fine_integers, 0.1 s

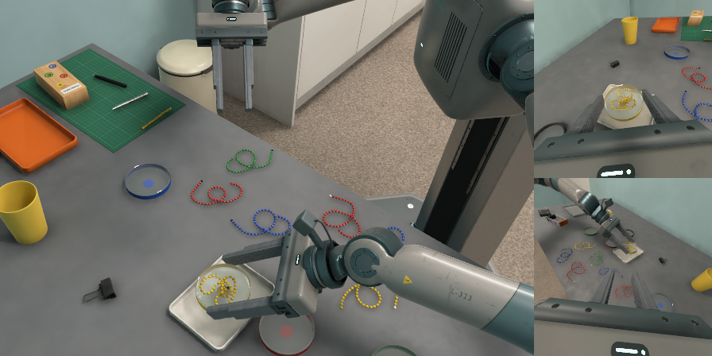R 565 110 193, 7 81 -59, 100 -9 0, 40. L 617 394 52, 78 -28 -56, -34 -94 0, 89. Camera 653 842 780, -14 -67 -73, -98 17 4
56482,11021,19329,-17396,-15896,-8863,3957,61702,39363,5238,26000,-4571,13744,8929

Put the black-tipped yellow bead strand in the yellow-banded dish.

56460,11022,19335,-17389,-15903,-8857,3956,61708,39435,4446,25997,-4575,13749,8343
